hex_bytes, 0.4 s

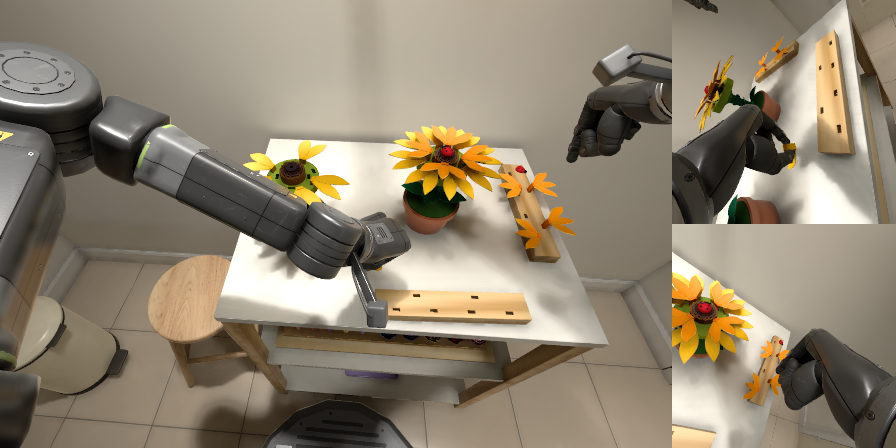R 356 312 367, 0 100 0, 15 0 99, 0, tips 21 44 80, 17 48 125, 6 43 74, -10 40 66, -22 39 60. L 74 489 290, -5 97 23, -89 6 -46, 1, tips 15 -35 124, 16 -57 125, 6 -44 69, -10 -41 61, -21 -40 55. Base. Head 5 49. Camera 1359, 0 79 61, 100 1 0

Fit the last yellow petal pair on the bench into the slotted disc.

800800800800800800FFF80080080080080080080080080080080080080080080080D7C07867919B251DFFF800800800800800800800800800800800800800800800800800800800800
